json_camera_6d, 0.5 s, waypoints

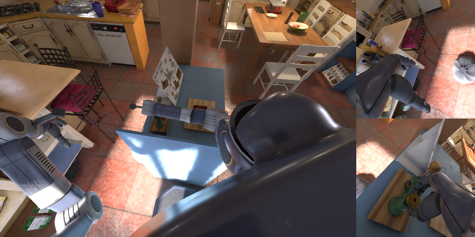R -132 -26 825, 0 57 82, 14 -82 56, 28, tips 16 25 124, 24 67 125, 6 68 125, -10 40 61, -21 39 55. L -452 62 506, 0 56 83, 58 67 -46, 96, tips 15 12 123, 21 -106 124, 4 -106 125, -13 -107 122, -28 -104 102. Base. Head -36 56. Camera 1662, 0 -56 -83
{"right": {"position": [-0.132, -0.026, 0.825], "rotation": [-0.990, -0.113, 0.082, 0.139, -0.816, 0.561], "gripper": 0.028, "thumb": [0.016, 0.025, 0.124], "index": [0.024, 0.067, 0.125], "middle": [0.006, 0.068, 0.125], "ring": [-0.010, 0.040, 0.061], "little": [-0.021, 0.039, 0.055]}, "left": {"position": [-0.452, 0.062, 0.506], "rotation": [0.814, -0.480, 0.327, 0.581, 0.672, -0.460], "gripper": 0.096, "thumb": [0.015, 0.012, 0.123], "index": [0.021, -0.106, 0.124], "middle": [0.004, -0.106, 0.125], "ring": [-0.013, -0.107, 0.122], "little": [-0.028, -0.104, 0.102]}, "base": [0.000, 0.000, 0.000], "head": [-0.620, 0.971]}

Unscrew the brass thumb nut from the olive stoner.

{"right": {"position": [-0.132, -0.025, 0.825], "rotation": [-0.661, 0.618, -0.426, -0.750, -0.544, 0.376], "gripper": 0.013, "thumb": [0.015, 0.037, 0.121], "index": [0.023, 0.059, 0.123], "middle": [0.006, 0.061, 0.123], "ring": [-0.010, 0.041, 0.057], "little": [-0.021, 0.041, 0.052]}, "left": {"position": [-0.452, 0.062, 0.506], "rotation": [0.814, -0.479, 0.328, 0.581, 0.672, -0.460], "gripper": 0.096, "thumb": [0.015, 0.012, 0.123], "index": [0.021, -0.106, 0.124], "middle": [0.004, -0.106, 0.125], "ring": [-0.013, -0.107, 0.122], "little": [-0.028, -0.104, 0.102]}, "base": [0.000, 0.000, 0.000], "head": [-0.618, 0.970]}
